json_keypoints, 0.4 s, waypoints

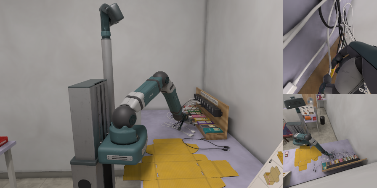R 459 624 41, 82 27 -50, -32 95 0, 8, tips 18 30 106, 18 64 108, 6 44 73. Base. Camera 264 -845 580, -14 97 -20, 99 14 -3
{"arm": {"points": [360.2, 591.4, 100.9, 463.1, 610.7, 40.6, 454.1, 637.7, 40.6], "thumb": [17.5, 30.2, 106.2], "index": [17.9, 63.7, 107.6], "middle": [6.3, 43.6, 73.1]}, "base": [0.0, 0.0, 0.000]}

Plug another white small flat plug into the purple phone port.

{"arm": {"points": [360.0, 591.6, 101.2, 461.9, 614.2, 41.0, 455.2, 634.4, 41.0], "thumb": [17.5, 35.2, 106.2], "index": [17.9, 58.7, 107.6], "middle": [6.3, 43.7, 73.7]}}
